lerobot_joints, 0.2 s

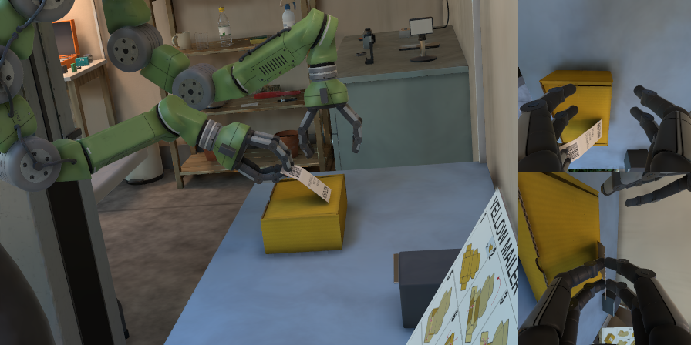R joints -51 -44 43 97 -31 -69 79, 440 -9 144, 87 5 -49, 49 3 87, 0, tips 18 -4 145, 18 6 146, -18 6 146, -18 -5 145. L joints -5 1 40 75 68 -149 -108, 518 130 136, 3 -12 -99, 100 6 3, 83, tips 18 50 147, 18 -49 147, -18 -49 147, -18 49 147. Torso joints 751. Base. Camera 745 -1393 594, -24 92 -30, 97 21 -13
{"right_j1.pos": -51.4, "right_j2.pos": -44.0, "right_j3.pos": 43.3, "right_j4.pos": 97.5, "right_j5.pos": -30.5, "right_j6.pos": -68.8, "right_j7.pos": 78.6, "right_grip.pos": 0, "right_thumb_x.pos": 18.4, "right_thumb_y.pos": -4.4, "right_thumb_z.pos": 145.4, "right_index_x.pos": 18.4, "right_index_y.pos": 6.3, "right_index_z.pos": 145.7, "right_middle_x.pos": -18.4, "right_middle_y.pos": 6.2, "right_middle_z.pos": 145.5, "right_ring_x.pos": -18.4, "right_ring_y.pos": -4.7, "right_ring_z.pos": 145.1, "left_j1.pos": -4.8, "left_j2.pos": 0.7, "left_j3.pos": 40.1, "left_j4.pos": 75.0, "left_j5.pos": 68.5, "left_j6.pos": -149.0, "left_j7.pos": -108.0, "left_grip.pos": 66, "left_thumb_x.pos": 18.4, "left_thumb_y.pos": 49.7, "left_thumb_z.pos": 146.5, "left_index_x.pos": 18.4, "left_index_y.pos": -49.4, "left_index_z.pos": 146.6, "left_middle_x.pos": -18.4, "left_middle_y.pos": -49.4, "left_middle_z.pos": 147.0, "left_ring_x.pos": -18.4, "left_ring_y.pos": 49.4, "left_ring_z.pos": 146.6, "t1.pos": 750.8, "forward.pos": 0.0, "left.pos": 0.0, "turn_left.pos": 0.0}

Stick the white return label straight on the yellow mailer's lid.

{"right_j1.pos": -50.9, "right_j2.pos": -44.3, "right_j3.pos": 44.3, "right_j4.pos": 96.8, "right_j5.pos": -25.7, "right_j6.pos": -70.7, "right_j7.pos": 77.1, "right_grip.pos": 0, "right_thumb_x.pos": 18.4, "right_thumb_y.pos": 8.8, "right_thumb_z.pos": 138.0, "right_index_x.pos": 18.4, "right_index_y.pos": -14.0, "right_index_z.pos": 134.5, "right_middle_x.pos": -18.4, "right_middle_y.pos": -13.4, "right_middle_z.pos": 134.5, "right_ring_x.pos": -18.4, "right_ring_y.pos": 11.4, "right_ring_z.pos": 137.0, "left_j1.pos": -8.0, "left_j2.pos": 5.0, "left_j3.pos": 37.2, "left_j4.pos": 72.3, "left_j5.pos": 66.1, "left_j6.pos": -144.8, "left_j7.pos": -108.0, "left_grip.pos": 66, "left_thumb_x.pos": 18.4, "left_thumb_y.pos": 49.3, "left_thumb_z.pos": 146.5, "left_index_x.pos": 18.4, "left_index_y.pos": -50.3, "left_index_z.pos": 146.6, "left_middle_x.pos": -18.4, "left_middle_y.pos": -49.8, "left_middle_z.pos": 147.0, "left_ring_x.pos": -18.4, "left_ring_y.pos": 49.8, "left_ring_z.pos": 146.5, "t1.pos": 750.9, "forward.pos": 0.2, "left.pos": 0.0, "turn_left.pos": 0.0}
